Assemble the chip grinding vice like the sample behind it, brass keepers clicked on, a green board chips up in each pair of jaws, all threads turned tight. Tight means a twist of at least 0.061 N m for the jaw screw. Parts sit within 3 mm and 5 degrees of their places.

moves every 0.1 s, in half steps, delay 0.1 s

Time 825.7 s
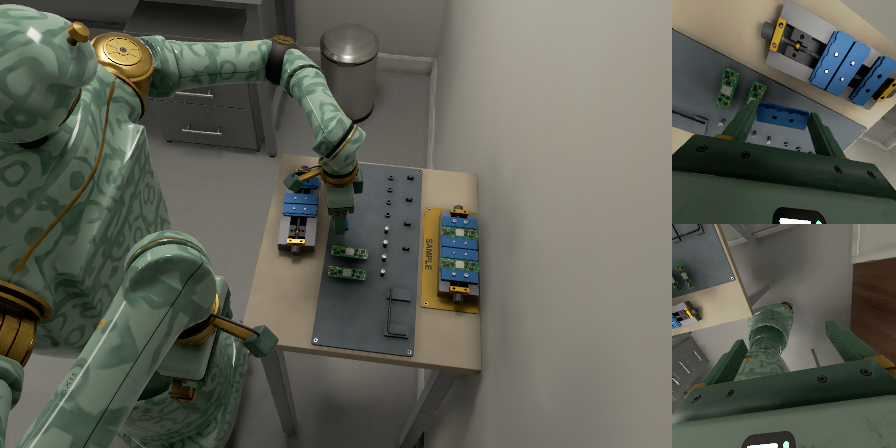C556 R461666312500600500487500401110e427624250 L500721406500600499505501600069e471681472

L473498502500588500500
L473500502502588500500
L471500502502588500500
L471500504500588500500
L469500503500588500500e486526502
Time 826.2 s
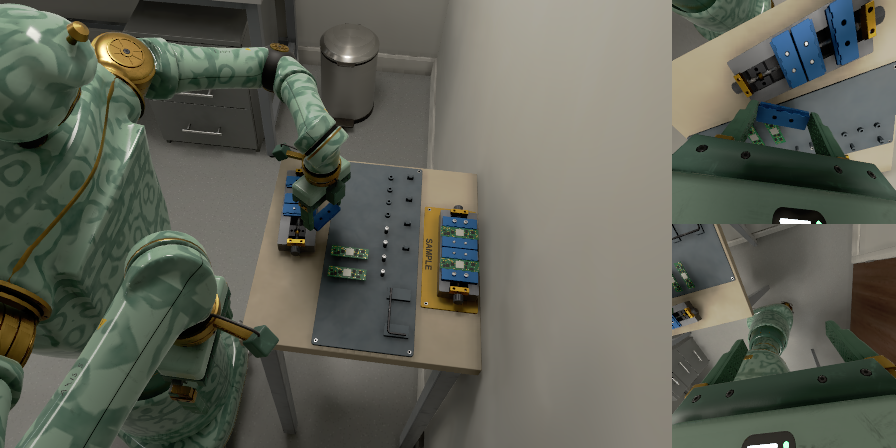C556 R461666312500600500487500401110e427624250 L492721406500600500578500562069e468687472

L467500503500586500500e489516504
L467500503500582500500e491508509
L469502503500568500500
L471506504500550500500
L475512502502526500500
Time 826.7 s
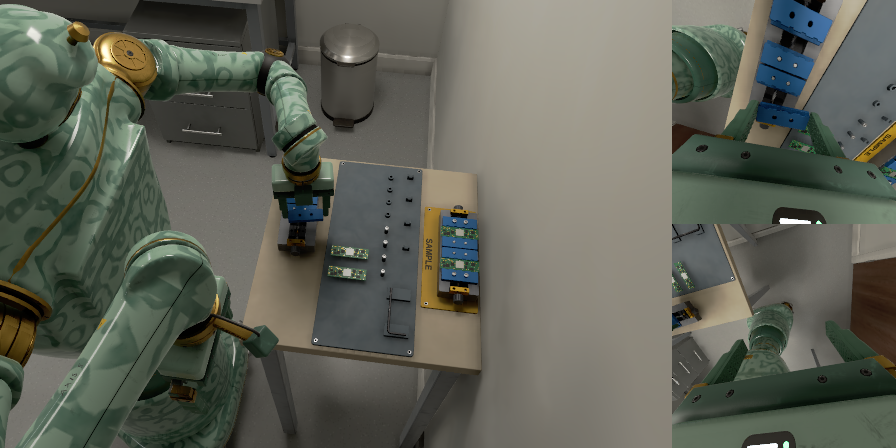C556 R461666312500600500487500401110e427624250 L484722407501600500600499498069e465691474

L479516503502508500500
L488516502
L496512501
L500508500
hold
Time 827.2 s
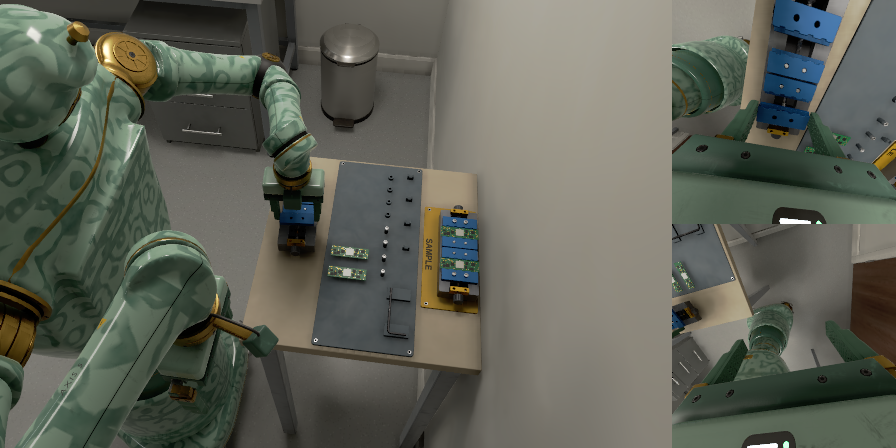C556 R461666312500600500487500401110e427624250 L481726408500600500600500495069e463694474

hold
L498500500
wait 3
L498500498
L499502494
L497504491
L497506491500502500500
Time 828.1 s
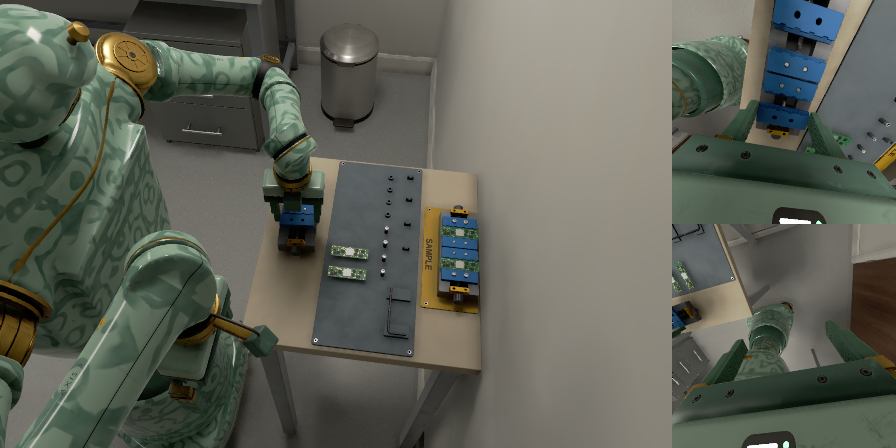C556 R461666312500600500487500401110e427624250 L481727407500600500600500495069e463694473

L499506494
L499508494
L499510496
L498510498
L498508498
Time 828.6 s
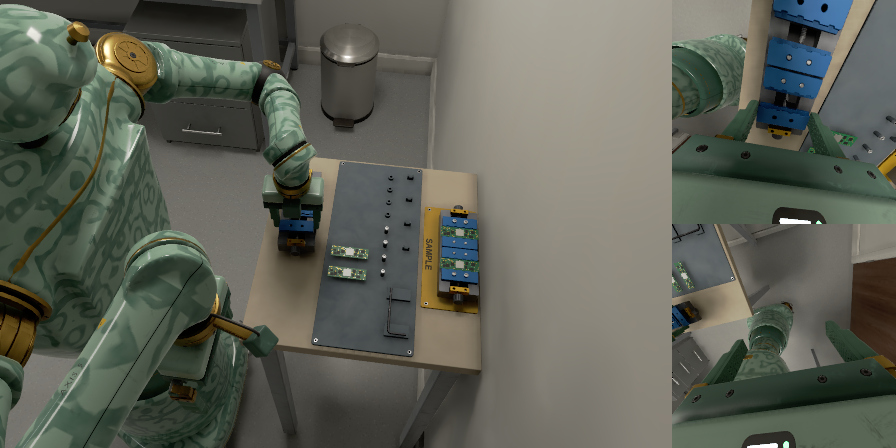C556 R461666312500600500487500401110e427624250 L481729405500600501600500494069e462697472

L500506498
L500504500
L498502500
L498502500
L498504500
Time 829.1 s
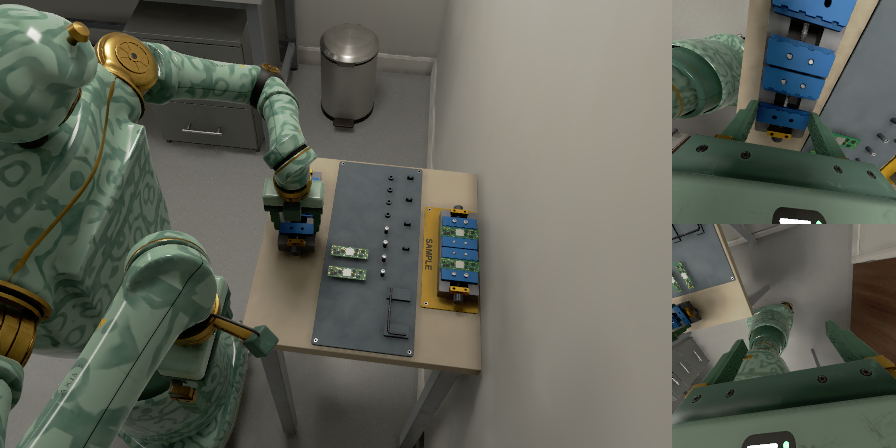C556 R461666312500600500487500401110e427624250 L481731405500600500600500494069e462698471

L500498500
hold
hold
L498500500
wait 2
L500500500500500500510
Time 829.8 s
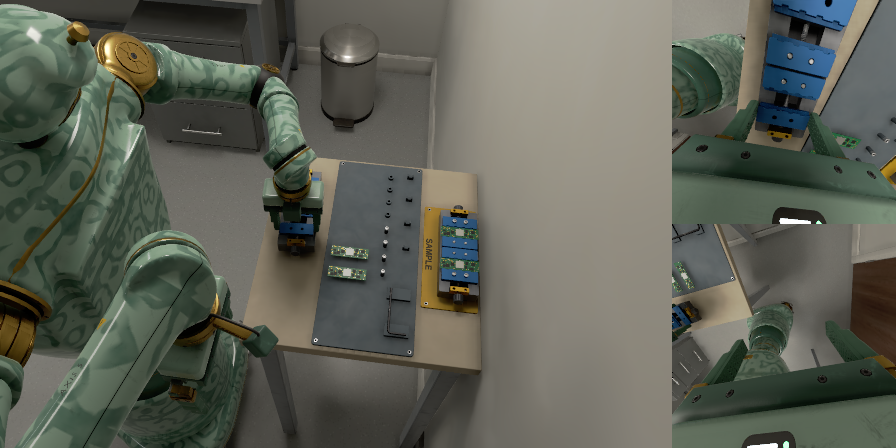C556 R461666312500600500487500401110e427624250 L481731405500600500600500494069e462698471

L500500502500500500506
hold
L498492500
L500486500
L504476499
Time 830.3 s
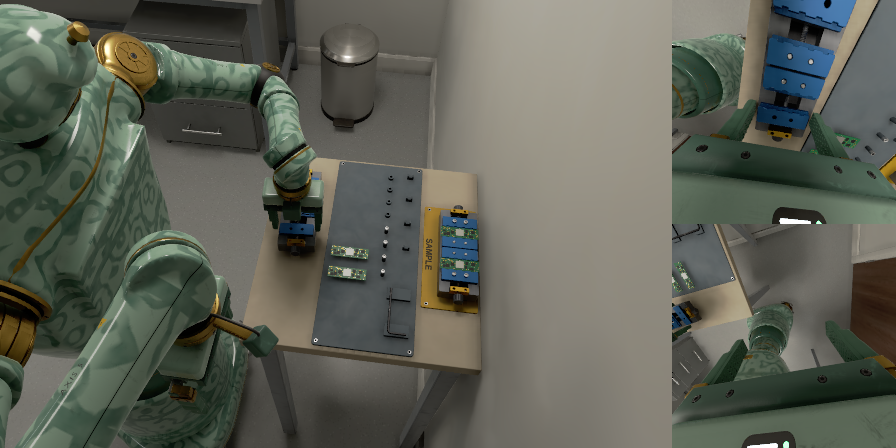C556 R461666312500600500487500401110e427624250 L481730405500600500600500494075e463696472

L511466498500498500460
L527470496500490500460
L546478493498476500469
L562488490498458500500
L577496488500440500500
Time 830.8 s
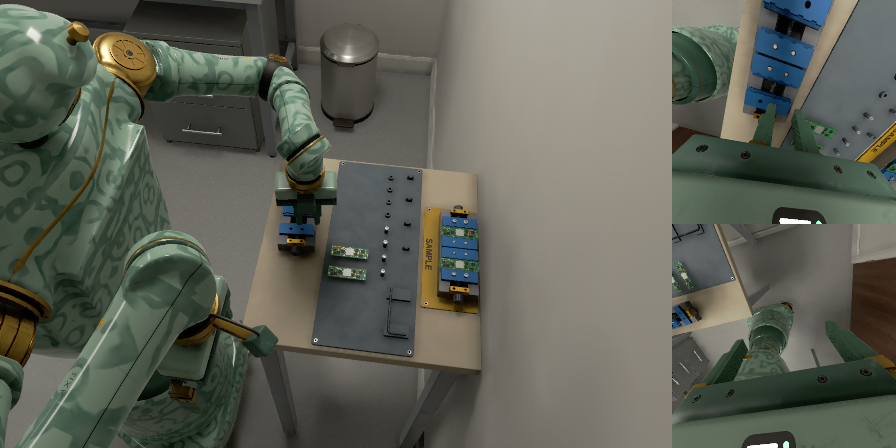C556 R461666312500600500487500401110e427624250 L491723403500600500599500512015e468690469

L583500489500428498500e523490467
L585500489500422498500e522492465
L585500487498422498500
L585500487498426498500
L579502488498438498500
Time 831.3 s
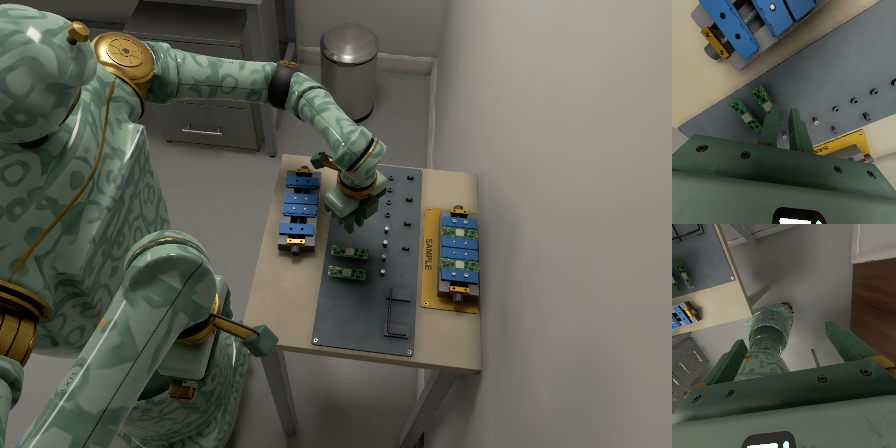C556 R461666312500600499487499401110e427624250 L514723399500600500567501574015e475686459

L569506489500454498500
L550512494500474498500
L531518497
L512518498
L502512498
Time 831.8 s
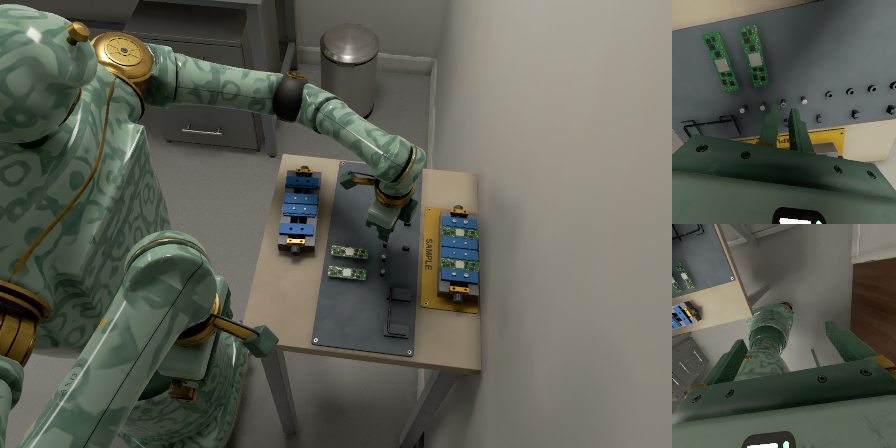C556 R461666312500600500487500401110e427624250 L526726397500600499549501587015e478686451

L500508500
L500506500
hold
L498500500
hold
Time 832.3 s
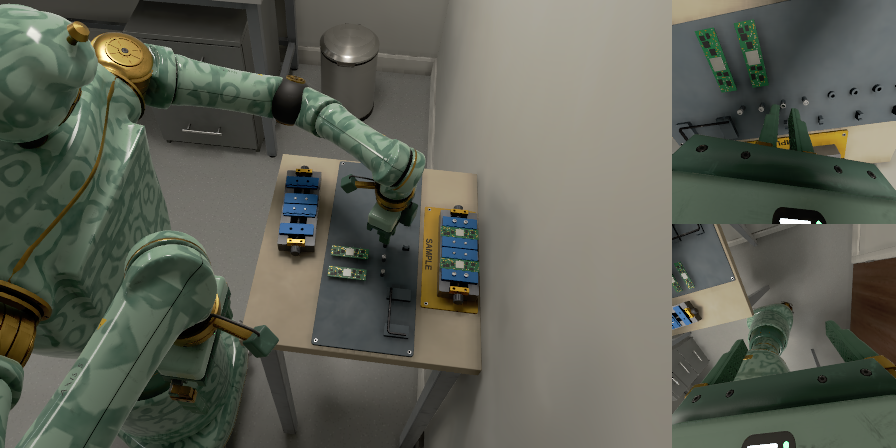C556 R461666312500600500487500401110e427624250 L526728397500600499549500587015e477687450

hold
hold
L498512500
L498522500
L498522500
L498518500
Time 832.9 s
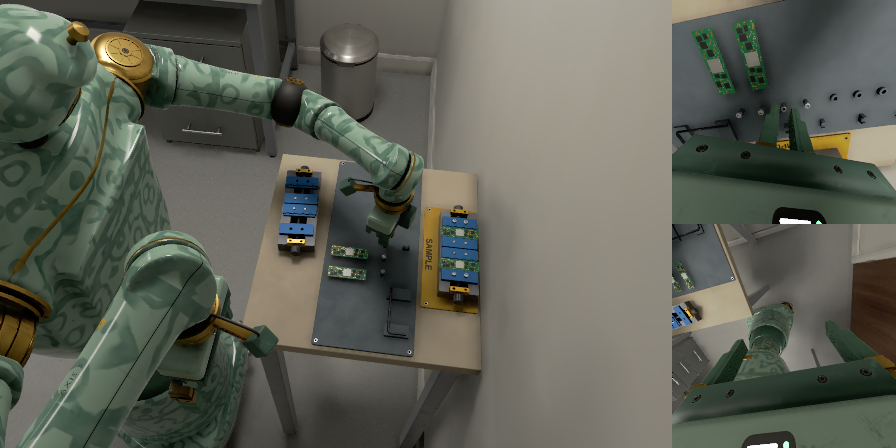C556 R461666312500600500487500401110e427624250 L526731397500600499549500587015e477689450

L498510500
L500502500500500500485
L500500500
hold
hold
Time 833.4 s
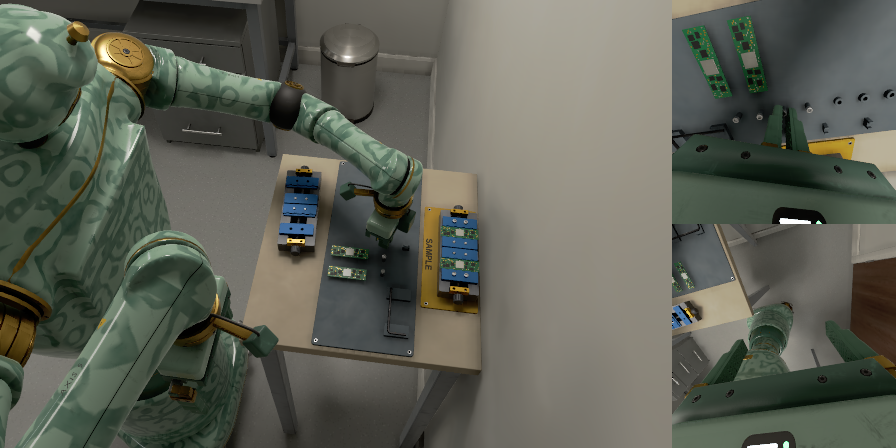C556 R461666312500600500487500401110e427624250 L526733397500600499549500587007e476690450

L498496500
L498480500
L500460500
L496448501500502500500
L486446502500510500500
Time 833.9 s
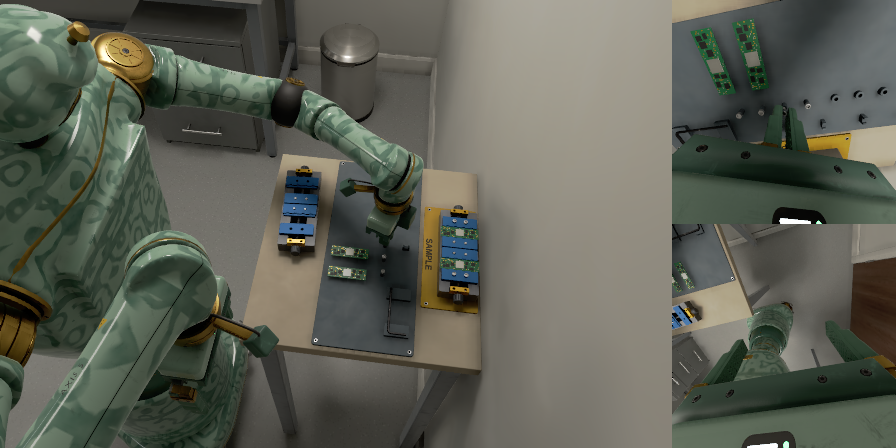C556 R461666312500600500487500401110e427624250 L526727397501600499549500587007e478686451

L465458505500528500500
L446472508500550500500
L432488509500570502500e483514534
L423496510502584502500e479524531
L426498509502590500500e479518531
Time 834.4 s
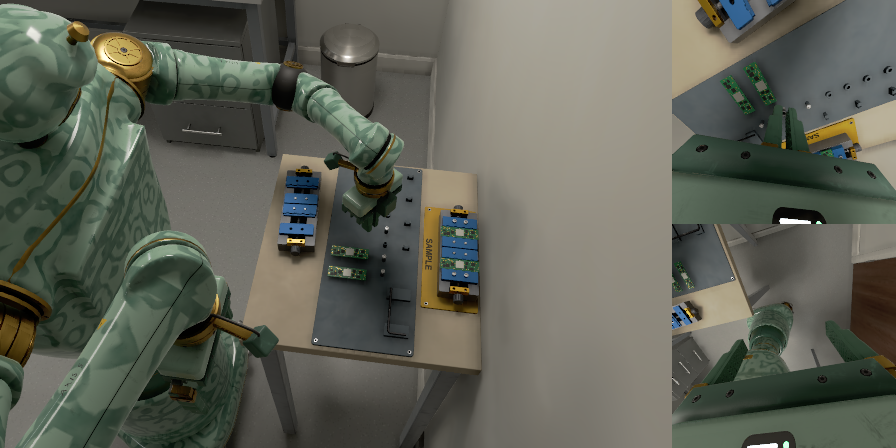C556 R461666312500600500487500401110e427624250 L513719399501600499582500557007e475686460

L428500509500594502500e482504536
L423500510500592502500e483506534
L421500510500586502500e480514527
L430504509502570502500
L438506508502552500500
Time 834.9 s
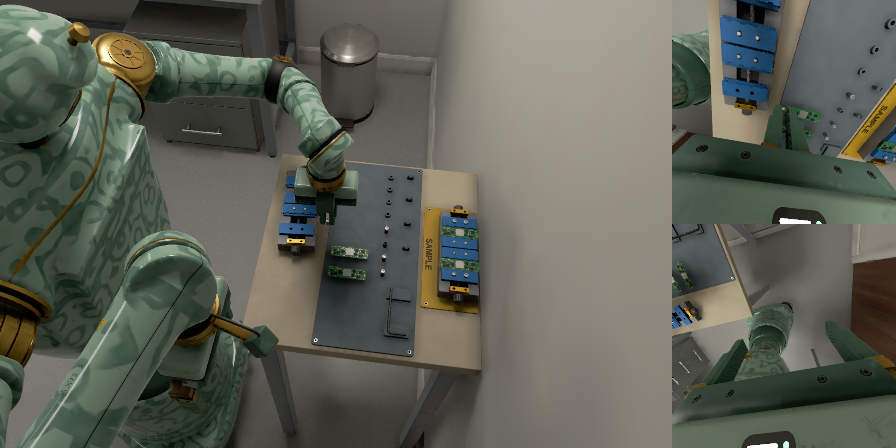C556 R461666312500600500487500401110e427624250 L493719402501600498597499478007e469689468

L452514507500530500500
L469520503
L486518502
L496512499
L500506500
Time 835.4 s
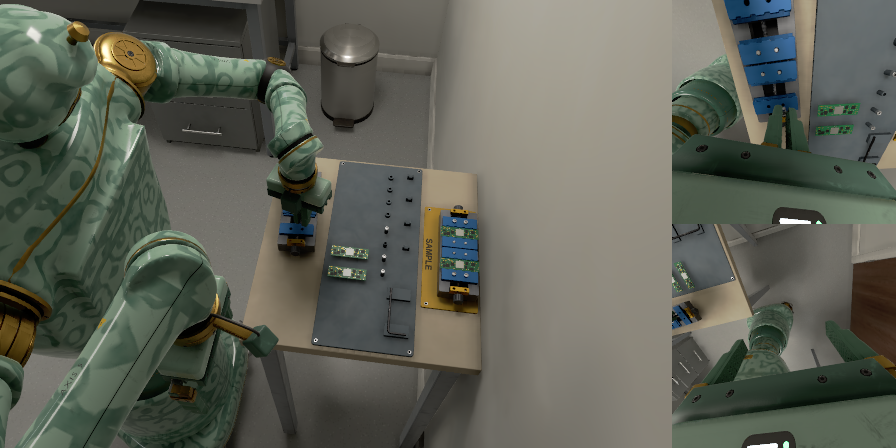C556 R461666312500600500487500401110e427624250 L484723403501600499592499460007e466693470

L498504500
hold
hold
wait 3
L500500500
L500502500502500502500
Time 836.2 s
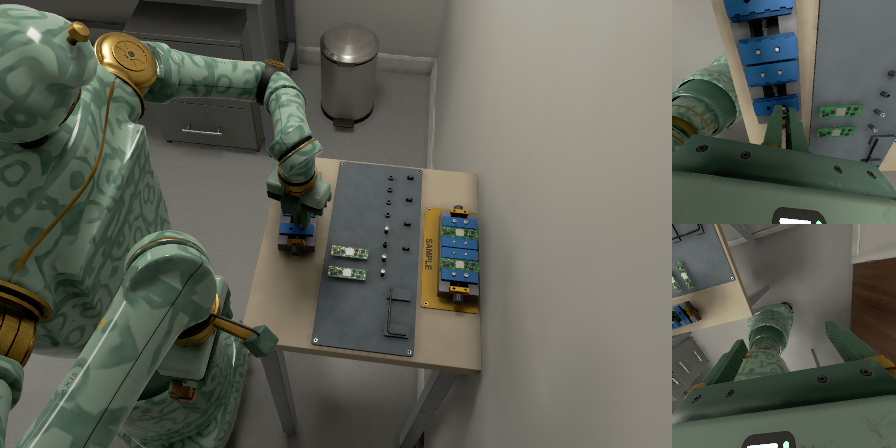C556 R461666312500600500487500401110e427624250 L484724403501600499592499460007e465694470

L498504500
L498504500502502500500
L498504500
L500504500
L500504500
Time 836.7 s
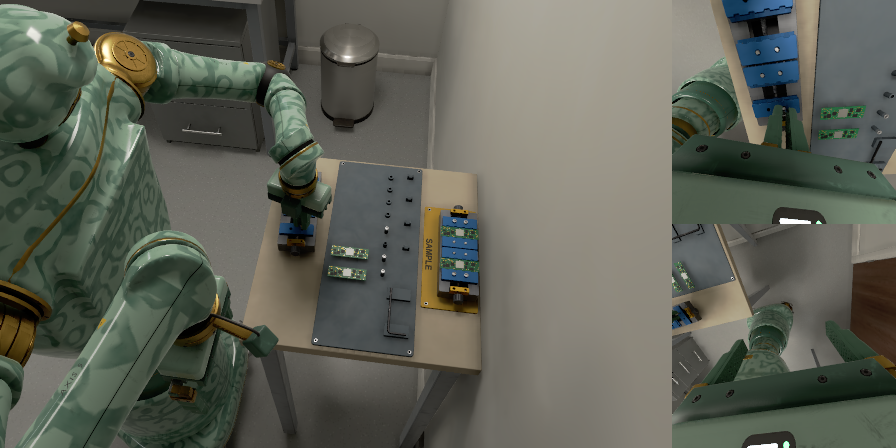C556 R461666312500600500487500401110e427624250 L484726403500600500591500459007e466694469

L500506500
L500506500
L500506502
L500504502
L500502500
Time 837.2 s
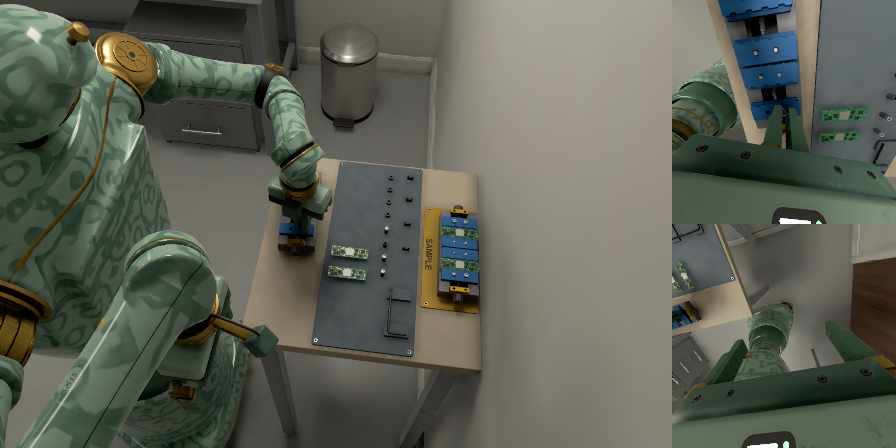C556 R461666312500600500487500401110e427624250 L484727403500600500591500459007e465696469

L500502500
hold
L500502500
hold
L498502500
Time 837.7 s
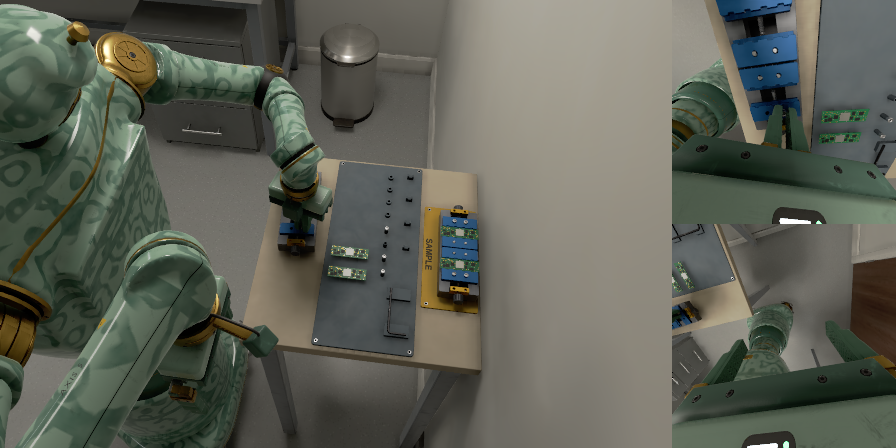C556 R461666312500600500487500401110e427624250 L484728403500600500591500459007e464696469

L498500500
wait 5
L500500500500500500510
L500500500500500500505
hold
hold
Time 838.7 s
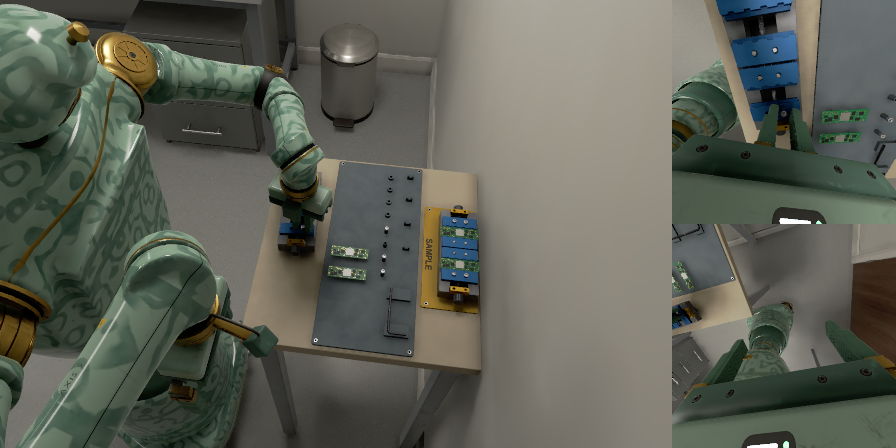C556 R461666312500600500487500401110e427624250 L484728403500600500591500459012e464696469

L498496500
L498490500
L504484501
L512478502
L522478501500492500503
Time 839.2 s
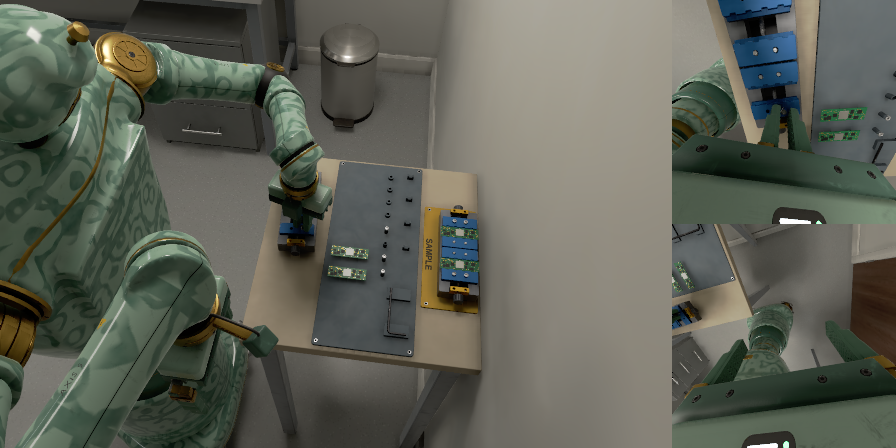C556 R461666312500600500487500401110e427624250 L485726403500600500591500459012e466694469

L536484504500478500500
L548492504500458500500
L558496503498438500500
L564498504498426498500
L564500506500422498500
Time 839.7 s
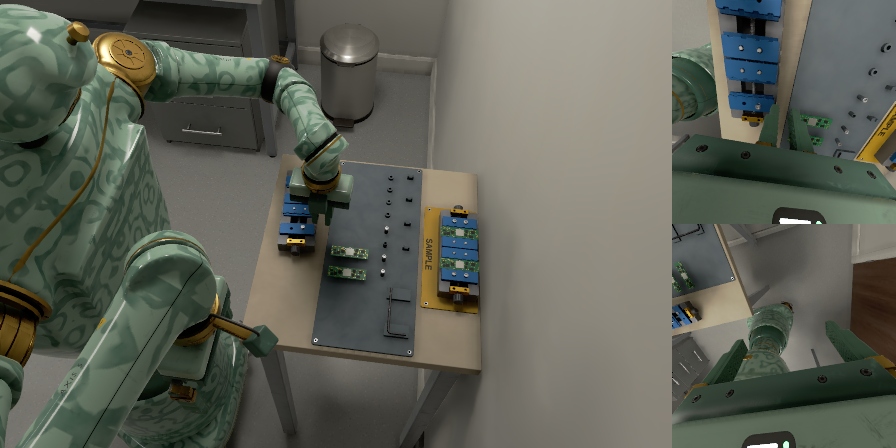C556 R461666312500600500487500401110e427624250 L497723404499600499600500497015e470689468

L562500506500418498500e515488484
L560498505500418498500
L562498504500418498500
L566500504500422498500
L560502505500434498500
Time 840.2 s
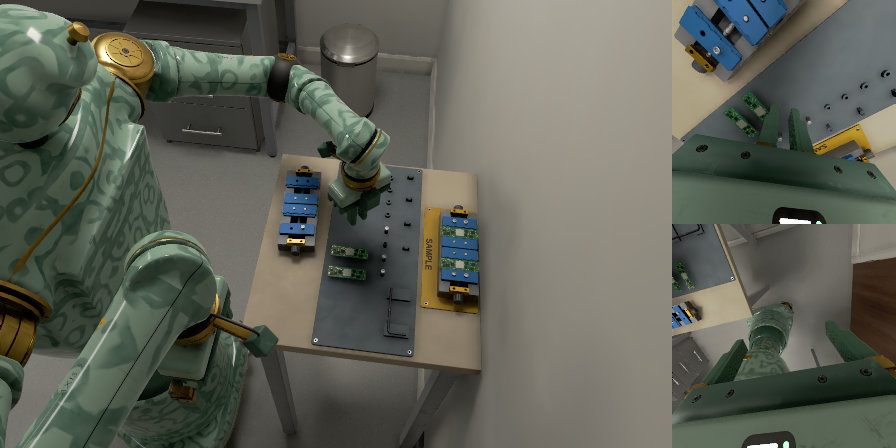C556 R461666312500600500487500401110e427624250 L515723405500600500574500567015e475684463

L554504504500450498500
L540510502498472498500
L528516502498488498500
L516518502500498498500
L506514501
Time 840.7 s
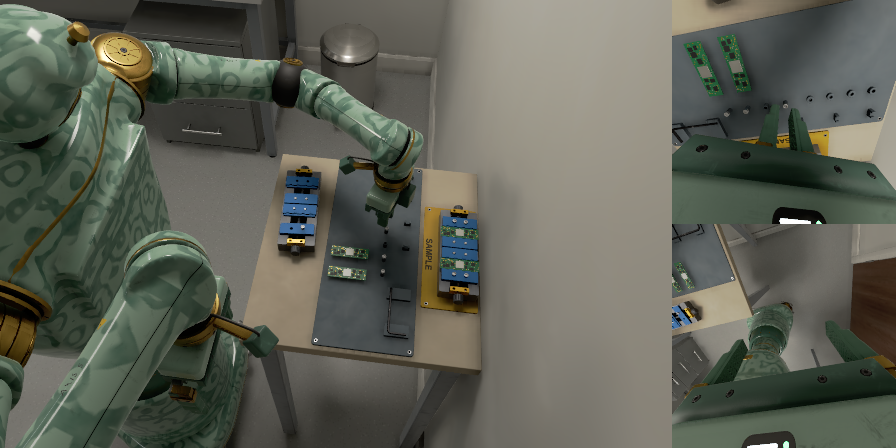C556 R461666312500600500487500401110e427624250 L527726405500600499548501588015e477684458

L500510500
hold
L498502500
hold
hold
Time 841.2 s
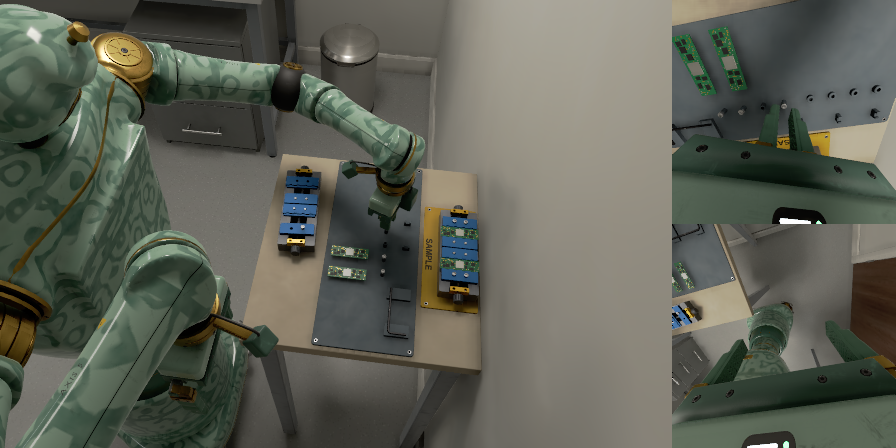C556 R461666312500600500487500401110e427624250 L527728406501600500549500587015e476685457

hold
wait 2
L500512500
L500524500
L500524500
L500518500
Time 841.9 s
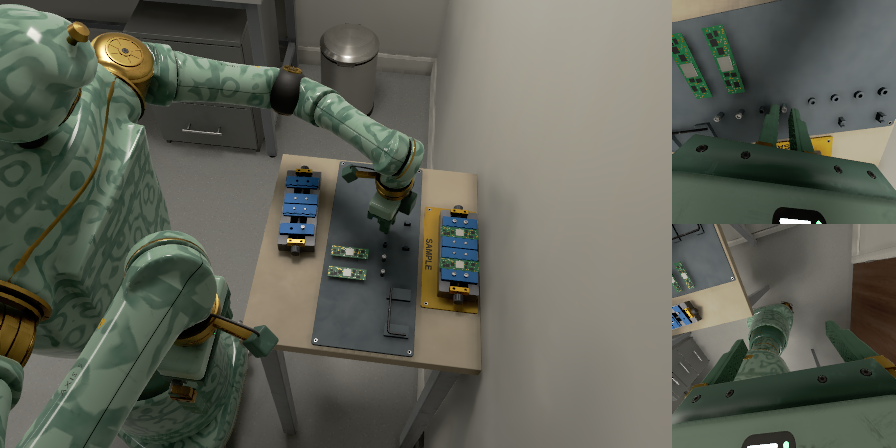C556 R461666312500600500487500401110e427624250 L527732405501600500549500587015e476687457

hold
L498502500500500500485
hold
hold
L500500502
L500498502
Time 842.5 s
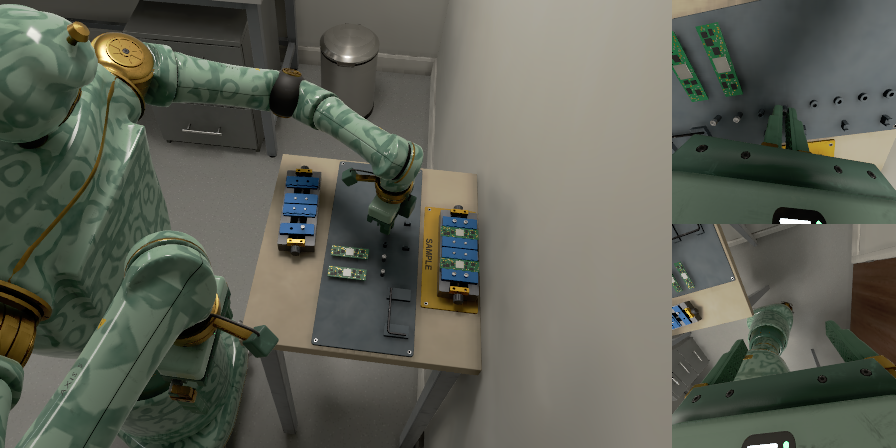C556 R461666312500600500487500401110e427624250 L527733405501600500549500587007e475688457

L500482500
L500464500
L496452499
L494450499500498500500
L490462500500484500500
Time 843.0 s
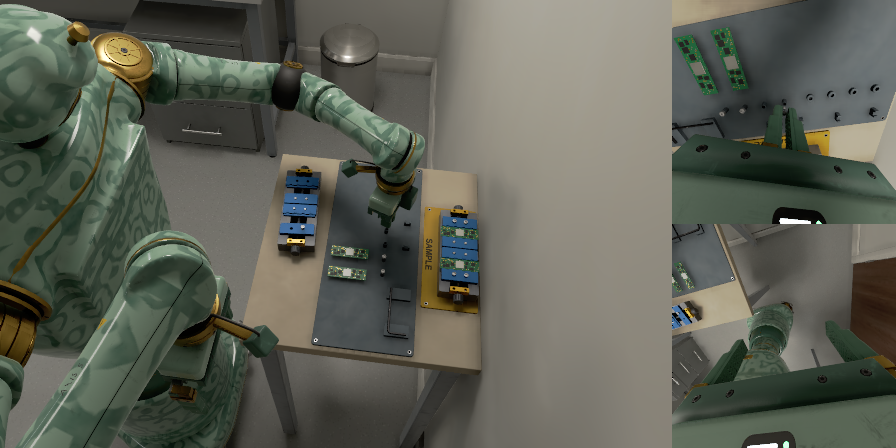C556 R461666312500600500487500401110e427624250 L527724405501600500548500588007e477683458

L484476499500466500500
L476482498500444500500
L466486497500428500500
L464490498498418500500
L464494498498412500500e495484521
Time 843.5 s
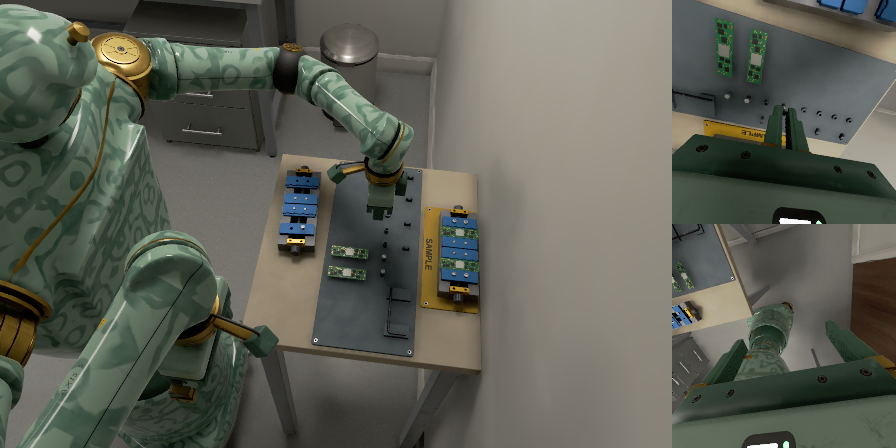C556 R461666312500600500487500401110e427624250 L520719405502600500495500600007e477676464

L466498499500410502500
L468498499500412502500
L470498497500412500500
L470498499500412500500
L470498499500410500500
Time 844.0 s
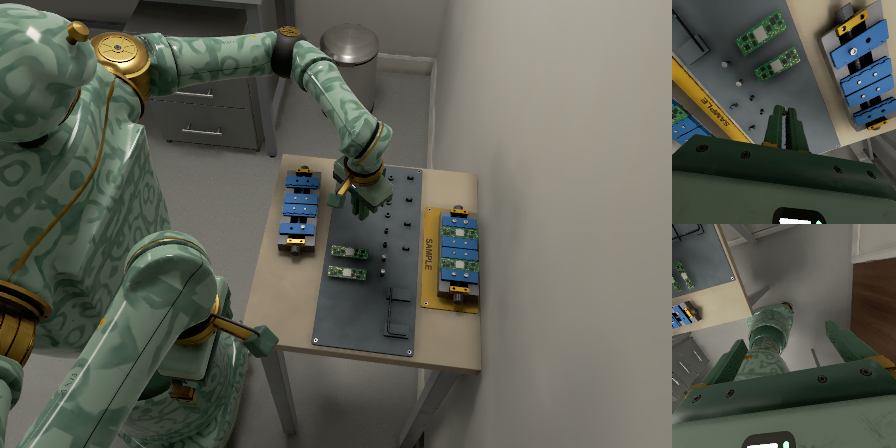C556 R461666312500600500487500401110e427624250 L511719405501600501422500562007e476671469

L472498498498410500500
L474498498498412500500
L474500500500412500500
L472500498500410502500
L472498498498412500500
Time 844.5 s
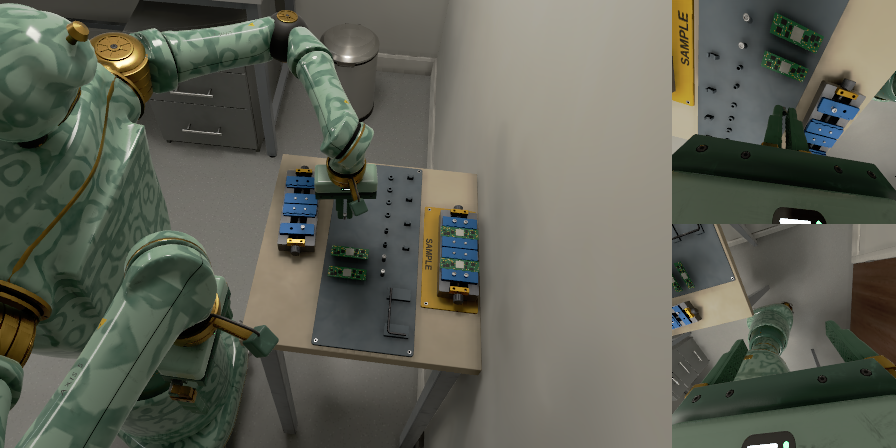C556 R461666312500600500487500401110e427624250 L503719404500600501402501482007e476664471

L472498498500412500500
L472498500500412502500
L472498498498410500500
L470498497498412500500
L470498499500412500500
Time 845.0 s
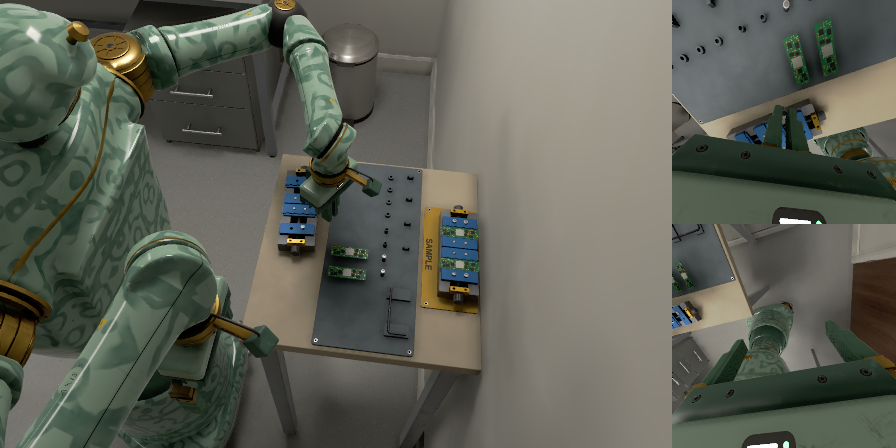C556 R461666312500600500487500401110e427624250 L496719404500600500448500414007e475658473

L468500499500410500500e497486506
L468500497498412500500
L466498497498412502500
L462498498500414502500
L460500498500418500500
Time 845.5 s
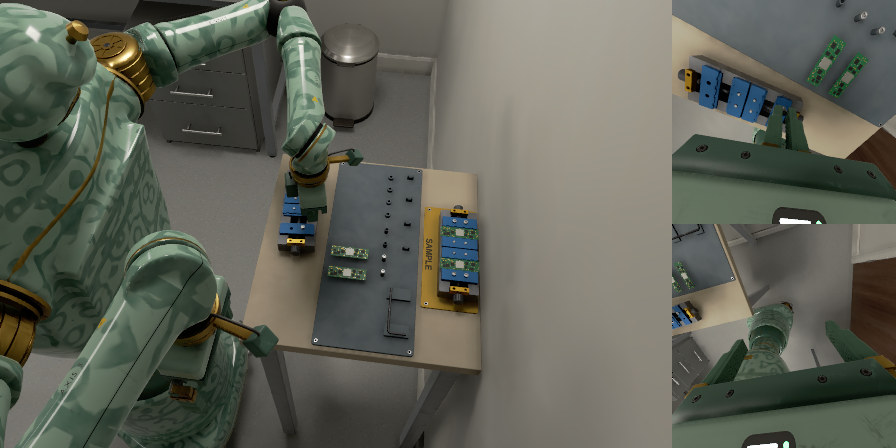C556 R461666312500600500487500401110e427624250 L487719404500600500529500404007e474653474

L464502498500432500500
L470506499500452502500
L474512498498474502500
L478518499
L486516500
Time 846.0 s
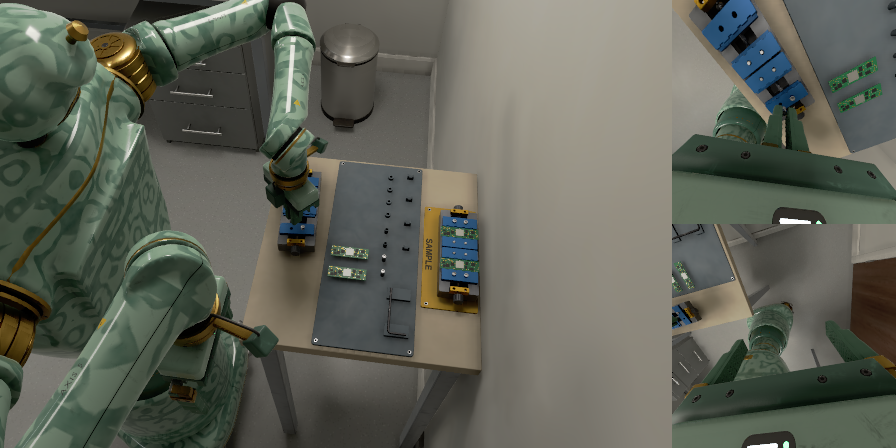C556 R461666312500600500487500401110e427624250 L478722403500600499563500423007e474652475

L496510499
L500506500
L500504500
L500502500
hold
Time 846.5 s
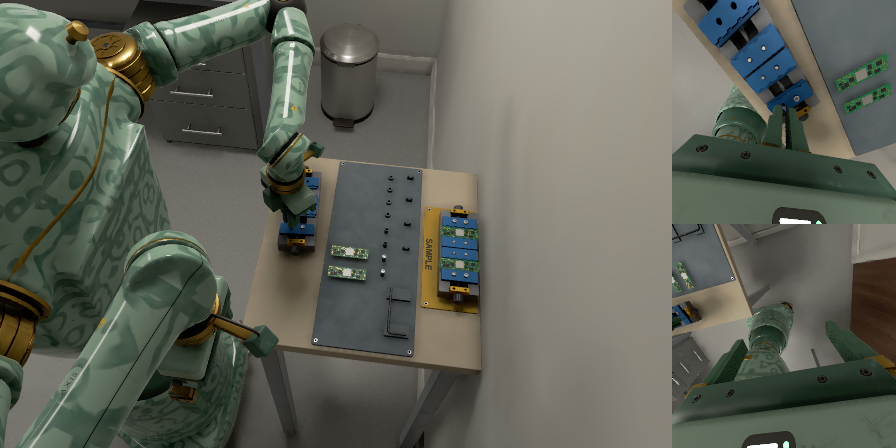C556 R461666312500600500487500401110e427624250 L478724403500600499563500422007e474654474

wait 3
L498502502
L498504502502498498500
L500506502
L500508502
L498508502
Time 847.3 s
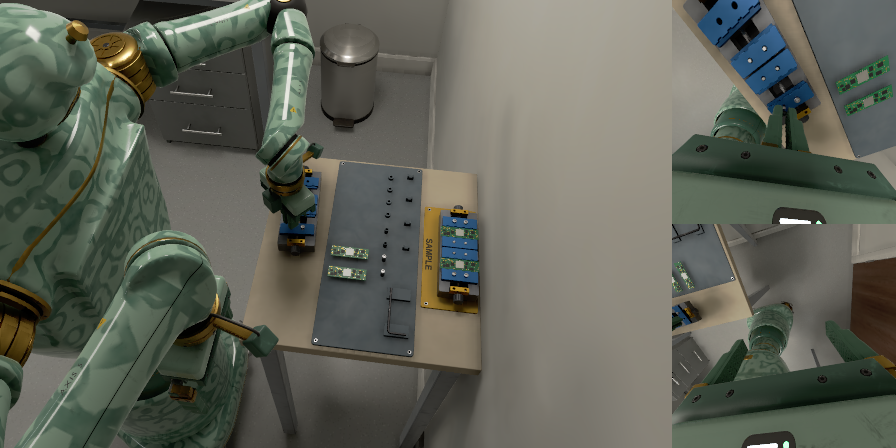C556 R461666312500600500487500401110e427624250 L478725403500600500564500423007e475654474

L498506500
L498506500
L500506500
L500504500
L500504500
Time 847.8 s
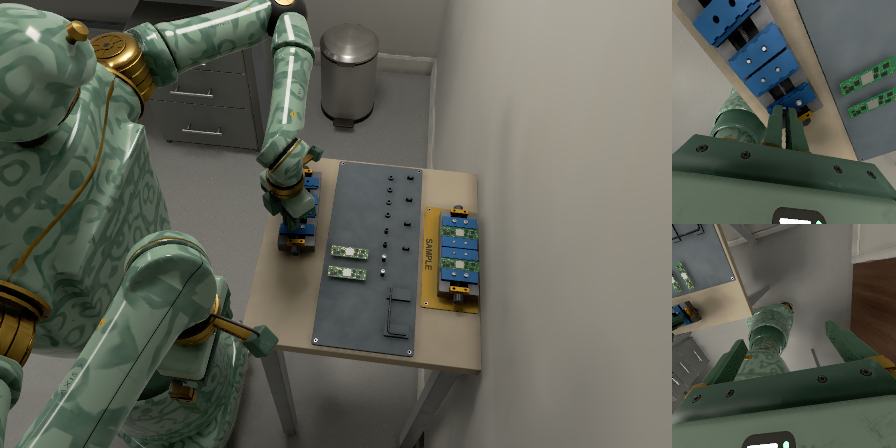C556 R461666312500600500487500401110e427624250 L478727404500600500564500423007e475655474

L500504500
L498504500
hold
hold
hold
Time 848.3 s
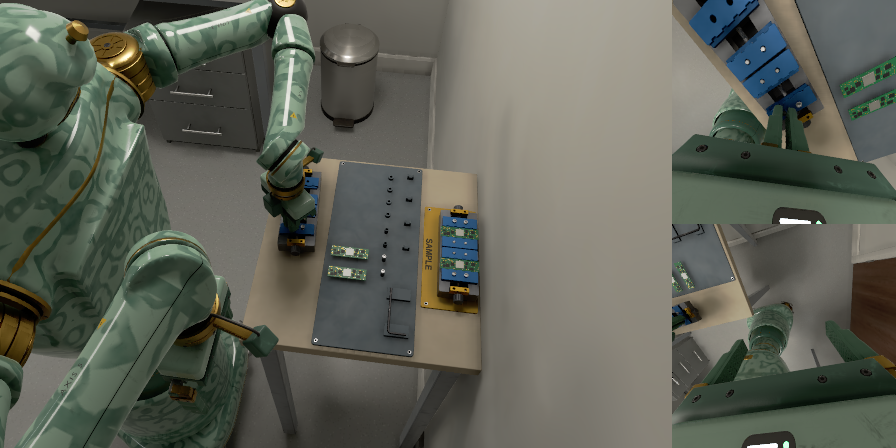C556 R461666312500600500487500401110e427624250 L478728404500600500564500423007e475656474

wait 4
L500500500500542500500
L500500500500586500500
L500500500500606500500
L500500502500614500500
L500498502500614500500
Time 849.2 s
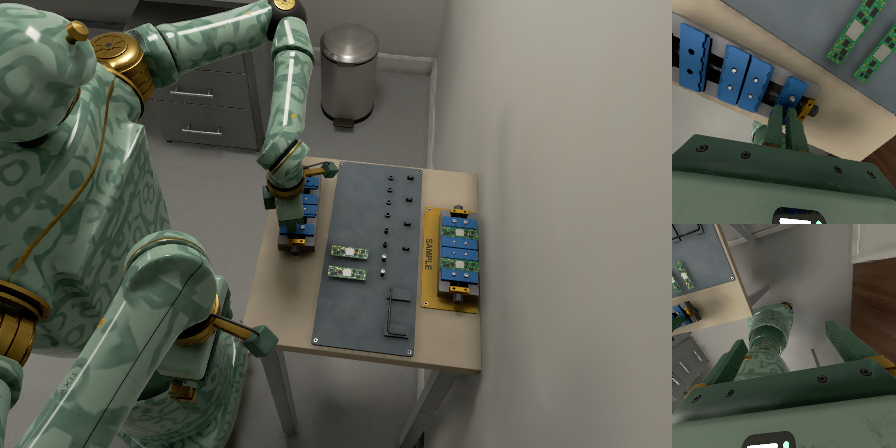C556 R461666312500600500487500401110e427624250 L478728403500600500494500400007e474659475

L500498500502614500500
L500500500502614500500
L500498498500616500500e495524503
L498498500500616498500
L498500500500616498500
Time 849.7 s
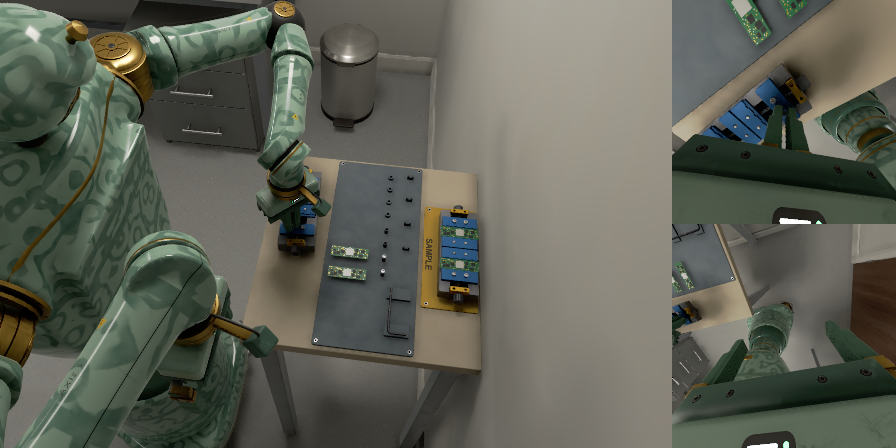C556 R461666312500600500487500401110e427624250 L478728403500600500408500460007e473664475

L500500500500616500500
L500498500502616500500
L498498500502616498500
L498498500500616500500
L498498500500614500500
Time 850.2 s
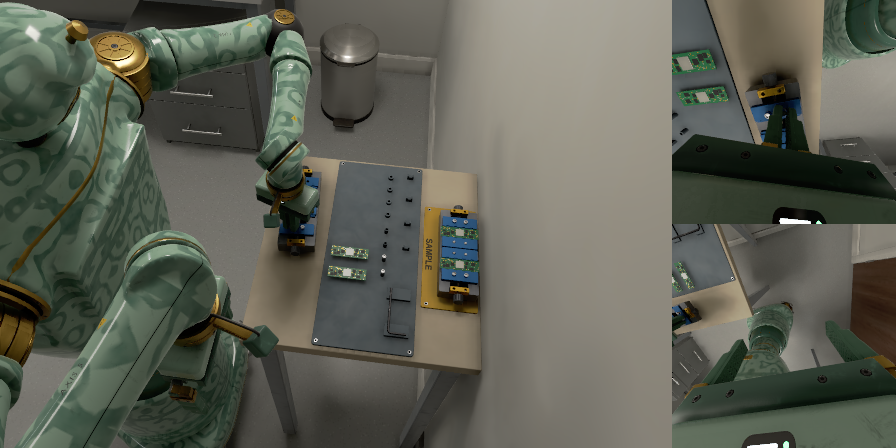C556 R461666312500600500487500401110e427624250 L478728403500600500423500564007e472669476

L500498500500616500500e494526501
L498500500502616500500
L498500500502616500500
L498498500500616500500
L498498500500616500500
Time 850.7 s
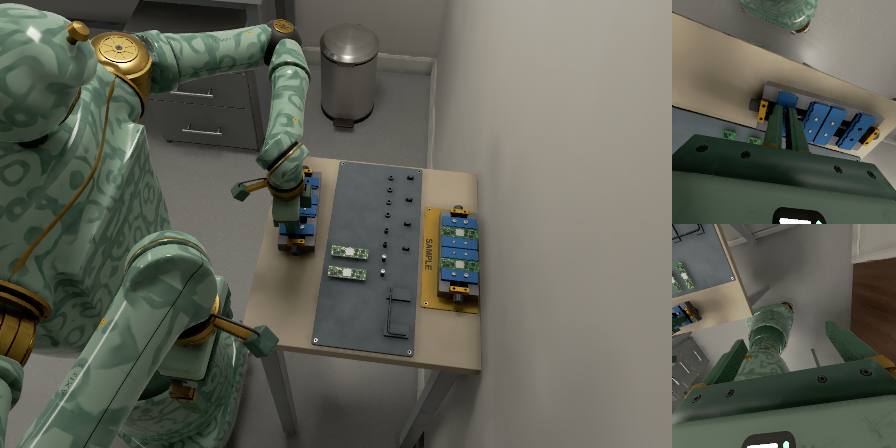C556 R461666312500600500487500401110e427624250 L478728403501600500523499597007e471675475

L498498502500614500500
L500498500500616500500
L500498500502616500500e492526497
L498498500502614500500
L498500500500608500500
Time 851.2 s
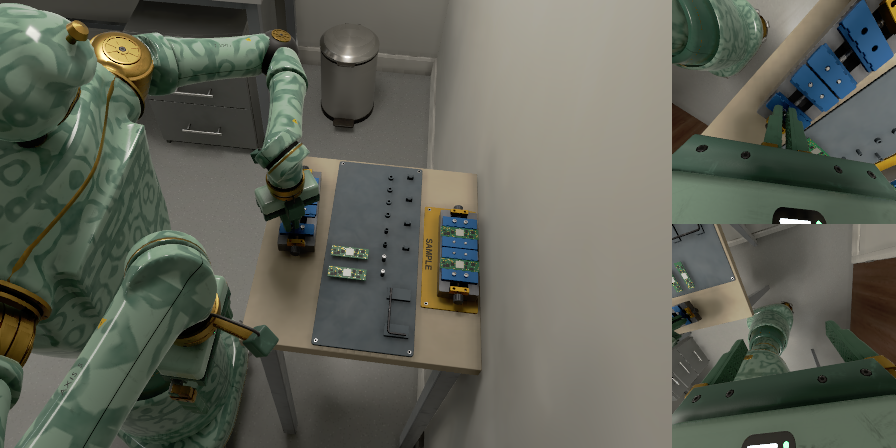C556 R461666312500600500487500401110e427624250 L478728403501600500597499523007e469681475

L498500500500600502500
L500498502502578500500
L500498500500554500510
L498498500500528500505
L498498500500504500500
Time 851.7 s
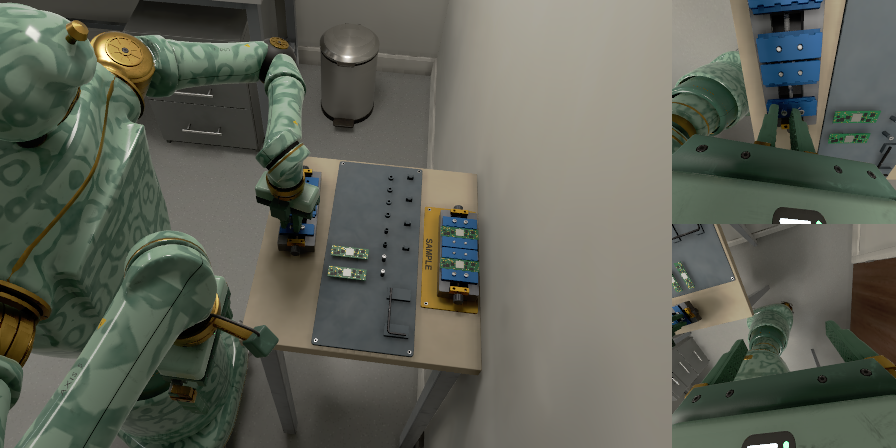C556 R461666312500600500487500401110e427624250 L478728403500600500592500461012e468684475

L500496500500472500500
L500492500500442500500
L500494500500416500500
L500498500500398500500e506484503
L500498500498390500500
